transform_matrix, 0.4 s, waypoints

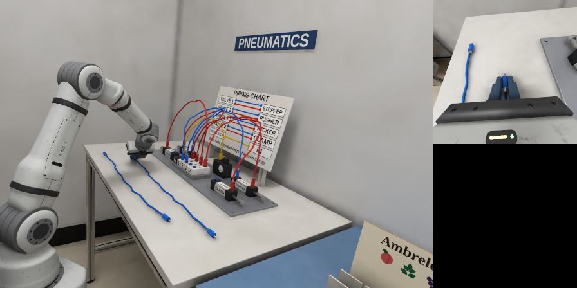R 636 135 843, 40 63 -67, 85 -53 1, 13. Base. Camera -343 -658 1240, 90 37 -24, 40 -91 11
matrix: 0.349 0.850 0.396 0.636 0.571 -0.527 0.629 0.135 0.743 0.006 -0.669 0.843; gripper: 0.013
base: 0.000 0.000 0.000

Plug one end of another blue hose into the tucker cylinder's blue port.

matrix: 0.195 0.934 0.300 0.640 0.845 -0.315 0.433 0.133 0.499 0.169 -0.850 0.907; gripper: 0.000
